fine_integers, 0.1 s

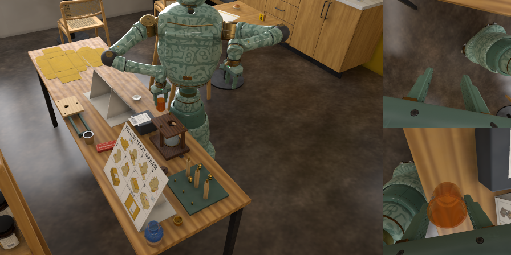R 286 -149 104, 0 -1 -100, 61 -80 1, 57. L 399 245 340, 0 1 -100, -82 -57 0, 49. Base. Camera 1896 95 1292, -76 -2 -65, -6 100 4
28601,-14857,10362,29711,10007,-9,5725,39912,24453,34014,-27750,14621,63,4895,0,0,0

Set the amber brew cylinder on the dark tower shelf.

28571,-14846,10366,29710,10012,-15,5128,39911,24474,34014,-27748,14620,61,4895,90,46,8
